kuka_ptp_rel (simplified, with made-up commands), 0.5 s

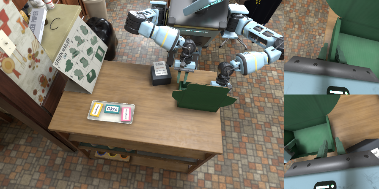R joints 151 20 -109 113 85 -74 94, 507 -48 982, 47 -1 -88, -2 -100 1, 26. L joints 136 42 -114 119 59 -66 85, 555 180 883, 55 -1 -84, -2 -100 0, 26. Torso joints 358. Base. Camera 1161 -164 1879, -51 -9 -86, -16 99 -2

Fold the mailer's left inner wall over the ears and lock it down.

R: PTP_REL {A1 0.40, A2 10.25, A3 -2.65, A4 3.41, A5 -0.97, A6 2.32, A7 -8.48}
R: GRIP(72.2)
L: PTP_REL {A1 7.94, A2 3.84, A3 4.02, A4 3.95, A5 13.94, A6 -3.96, A7 -10.90}
L: GRIP(39.9)
